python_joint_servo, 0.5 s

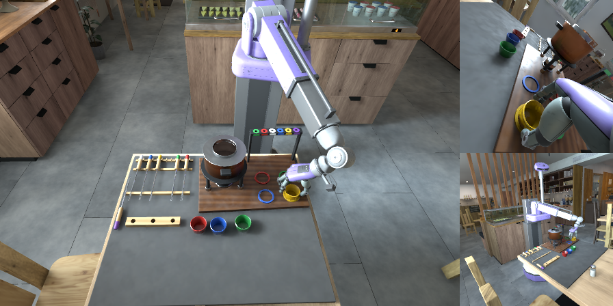R joints -30 72 162 -30 -95 128, 585 196 60, 0 0 -100, -8 -100 0, 63, tips 15 8 122, 24 86 123, 6 87 123, -9 31 78, -18 32 70. Torso joints 697. Base. Camera 1182 55 841, -68 -11 -72, -19 98 3
arm.servo_j([-0.525, 1.262, 0.162, -0.517, -1.654, 2.238])
arm.gripper.move(0.063)
arm.move_thumb(0.015, 0.008, 0.122)
arm.move_index(0.024, 0.086, 0.123)
arm.move_middle(0.006, 0.087, 0.123)
arm.move_ring(-0.009, 0.031, 0.078)
arm.move_little(-0.018, 0.032, 0.070)
torso.move(0.697)
base.move(0.000, 0.000, 0.000)

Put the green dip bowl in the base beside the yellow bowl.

arm.servo_j([-0.499, 1.307, 0.160, -0.523, -1.689, 2.220])
arm.gripper.move(0.071)
arm.move_thumb(0.015, 0.004, 0.122)
arm.move_index(0.024, 0.090, 0.123)
arm.move_middle(0.006, 0.091, 0.123)
arm.move_ring(-0.008, 0.031, 0.077)
